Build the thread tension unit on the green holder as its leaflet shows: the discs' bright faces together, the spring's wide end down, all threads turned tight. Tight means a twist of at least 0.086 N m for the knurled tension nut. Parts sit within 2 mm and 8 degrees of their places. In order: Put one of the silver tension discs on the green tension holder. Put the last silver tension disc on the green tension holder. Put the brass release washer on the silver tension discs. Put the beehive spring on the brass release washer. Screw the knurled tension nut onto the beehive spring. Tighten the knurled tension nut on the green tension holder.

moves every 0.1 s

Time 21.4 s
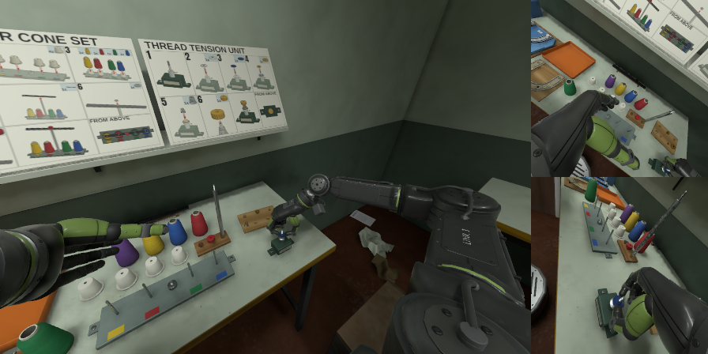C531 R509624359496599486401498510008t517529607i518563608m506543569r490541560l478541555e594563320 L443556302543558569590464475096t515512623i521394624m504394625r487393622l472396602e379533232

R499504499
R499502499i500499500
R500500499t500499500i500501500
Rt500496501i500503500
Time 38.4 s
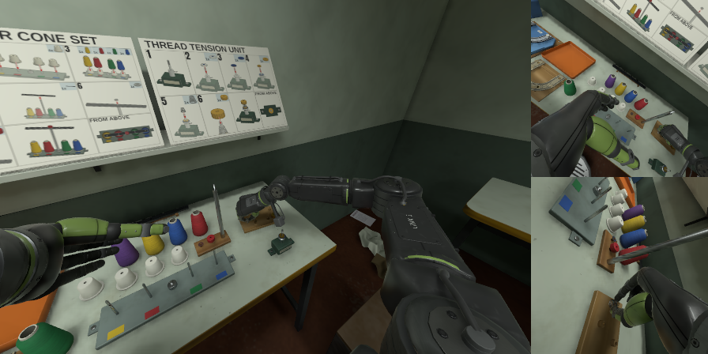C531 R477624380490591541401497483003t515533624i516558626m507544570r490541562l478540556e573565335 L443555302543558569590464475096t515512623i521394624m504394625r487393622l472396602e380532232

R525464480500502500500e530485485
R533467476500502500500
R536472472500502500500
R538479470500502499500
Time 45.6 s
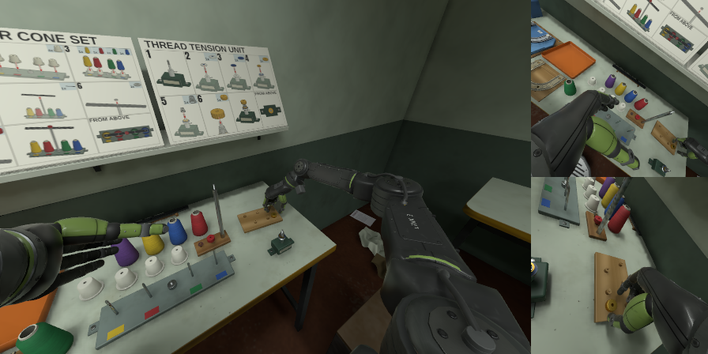C531 R504627395500600500400500510022t515521625i515573625m506543574r490541566l479539559e572565335 L443555302543558570590464475096t515512623i521394624m504394625r487393622l472396602e379532232

R500510499
R500507499
R500504499
R499501499
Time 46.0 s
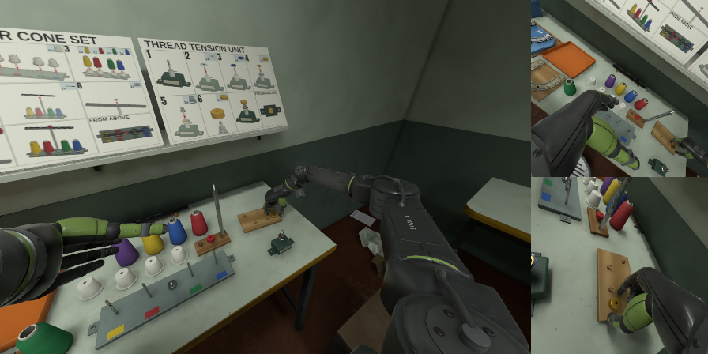C531 R504631395500600500400500510022t515521625i515573625m506543574r490541566l479539559e572567336 L443555302543558569590464475096t515512623i521394624m504394625r487393622l472396602e379532232

hold
R500499499
Rt500506500i500495500
Rt500511500i500489500
Rt500505500
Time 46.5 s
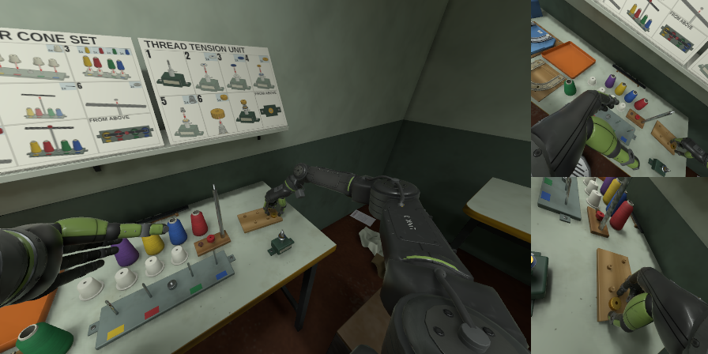C531 R504631395500600500400500510015t515526625i516569625m506543574r490541566l479539559e571567336 L443555302543558569590464475096t515512623i521394624m504394625r487393622l472396602e379532232

Rt500505500i500496500
Rt500501500
Rt500507498i500496499m500500499r500500499l500500499
R500498499t500508498i500494498m500500497r500500497l500500497
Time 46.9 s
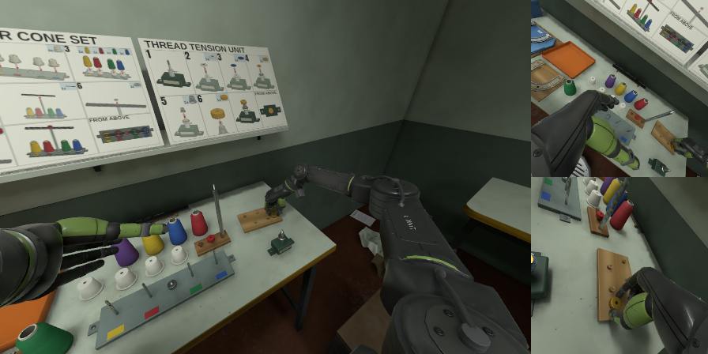C531 R504631395500600500400500510010t515529624i515565625m506543574r490541565l479539559e571567336 L443555302543558569590464475096t515512623i521394624m504394625r487393622l472396602e379532232

R500495499t500508498i500492498
R500489498i501492498m500500497r500500497
R500481496500498500500m500500497r500500497l501501498
R500473491500496500500m500500497l501501498e505487499
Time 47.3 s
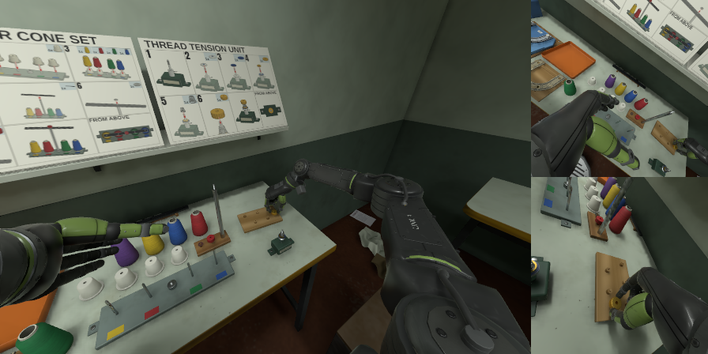C531 R504625394500600500400500508009t515529624i515564625m506544570r490541561l479540556e572566335 L443555302543558569590464475096t515512623i521394624m504394625r487393622l472396602e379532232

R501466481500494500500m500500497r500500497l500501498
R504462471500494500500
R505465462500494500500m500500497r500501498l500501498
R505469457500493500500
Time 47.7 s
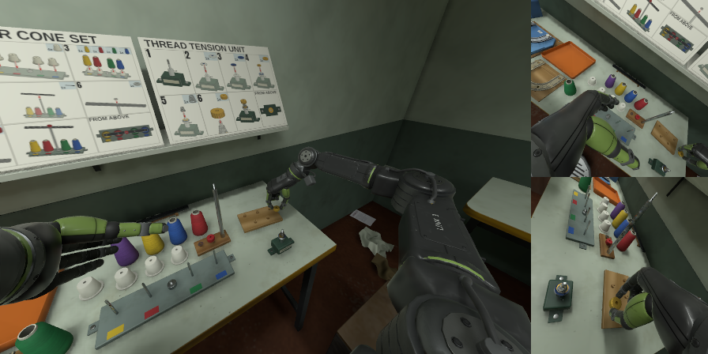C531 R506611383500600500400500500009t515529624i515564625m506544567r490541559l479540554e581560331 L443555302543558569590464475096t515512623i521394624m504394625r487393622l472396602e379532232

R505474455499493500500
R506479453499493500500m500501499r499501499
R505487458499493500500
R504495465499493500500
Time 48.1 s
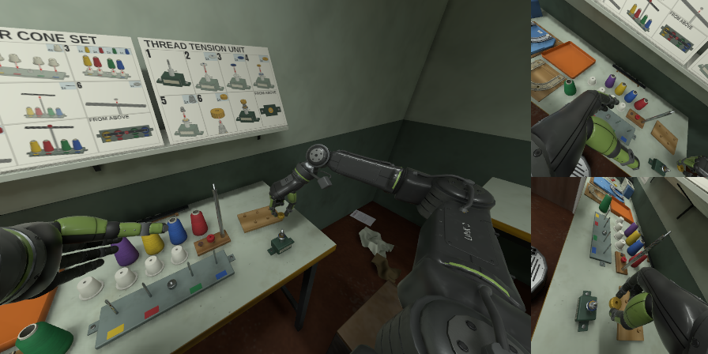C531 R508603363500600500401500488010t515529624i515564625m506544565r490542558l479541553e591559323 L443555302543558569590464475096t515512623i521394624m504394625r487393622l472396602e379532232

R502502477499495500500
R501505488500497500500
R500503495500498500500
hold
